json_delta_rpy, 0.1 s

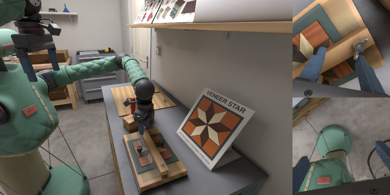R 429 -206 410, 0 0 -100, 0 -100 0, 110. L 763 -120 103, 0 0 -100, 42 91 0, 51. Camera 783 -668 553, -2 89 -45, 100 2 0

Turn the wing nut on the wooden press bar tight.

{"right": {"position": {"x": 0.0, "y": 0.3, "z": 0.0}}, "left": {"position": {"x": -7.6, "y": -3.5, "z": -0.4}, "grip": 0.45}}
